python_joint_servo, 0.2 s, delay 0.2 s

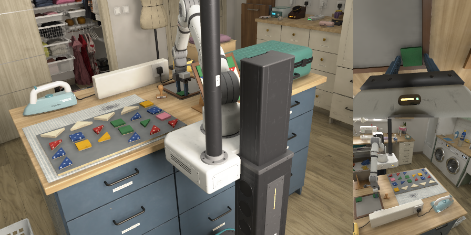R joints 19 49 89 0 42 71, 628 -199 17, 0 0 -100, -100 0 0, 62. Torso joints 594. Base. Camera -760 692 683, 77 -46 -45, -55 -83 -8
arm.servo_j([0.338, 0.854, 1.554, 0.001, 0.734, 1.232])
arm.gripper.move(0.062)
torso.move(0.594)
base.move(0.000, 0.000, 0.000)

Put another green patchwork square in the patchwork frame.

arm.servo_j([0.338, 0.830, 1.565, 0.005, 0.747, 1.231])
